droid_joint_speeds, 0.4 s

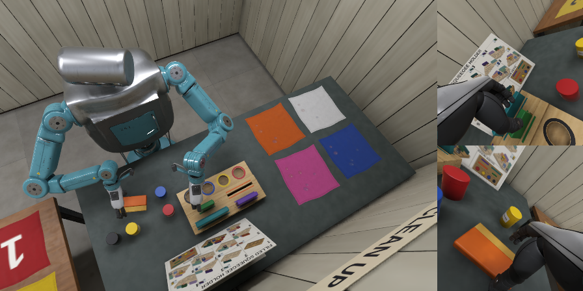R joints 39 47 -66 136 10 -104 92, 380 -201 837, -1 0 -100, 92 -38 -1, 91, tips 15 -6 124, 21 100 125, 4 100 125. L joints 61 24 -47 105 38 -91 31, 547 97 968, -1 3 -100, -93 37 2, 36, tips 15 -21 124, 22 -72 126, 4 -72 126. Torso joints 294. Base. Camera 761 25 2016, -34 24 -91, 48 88 6

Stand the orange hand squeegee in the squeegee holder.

[-0.04, 0.00, -0.03, -0.05, -0.05, 0.06, 0.01, 0.05, 0.000, 0.000, 0.000, 0.000, 0.000, 0.000, 0.000, 0.000, 0.000, 0.08, 0.01, 0.07, 0.10, 0.42, 0.05, -0.46, 0.60, 0.000, 0.000, 0.000, 0.000, -0.002, 0.000, 0.000, -0.003, 0.000, 0.000, 0.000, 0.000, 0.000]
